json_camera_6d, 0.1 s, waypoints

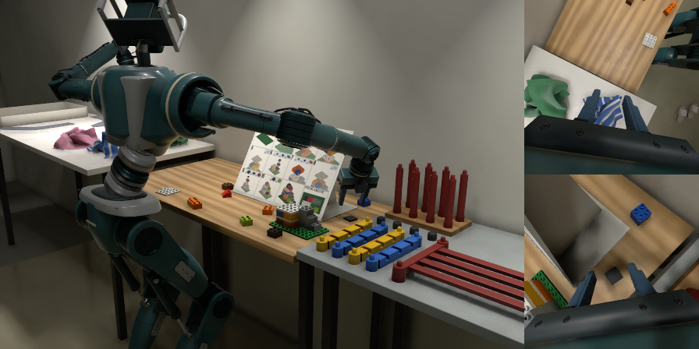R 278 80 1600, -8 72 69, 99 -4 15, 57. L -506 -324 2084, 30 95 9, -54 24 -81, 40. Base. Camera 584, -1 -96 -28
{"right": {"position": [0.278, 0.080, 1.600], "rotation": [-0.136, -0.692, 0.709, 0.988, -0.041, 0.150], "gripper": 0.057}, "left": {"position": [-0.506, -0.324, 2.084], "rotation": [0.789, -0.195, -0.583, -0.537, 0.243, -0.808], "gripper": 0.040}, "base": [0.000, 0.000, 0.000]}

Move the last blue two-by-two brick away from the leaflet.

{"right": {"position": [0.290, 0.081, 1.614], "rotation": [-0.079, -0.737, 0.671, 0.996, -0.031, 0.082], "gripper": 0.057}, "left": {"position": [-0.506, -0.324, 2.083], "rotation": [0.789, -0.194, -0.583, -0.537, 0.243, -0.808], "gripper": 0.040}, "base": [0.001, 0.000, 0.000]}
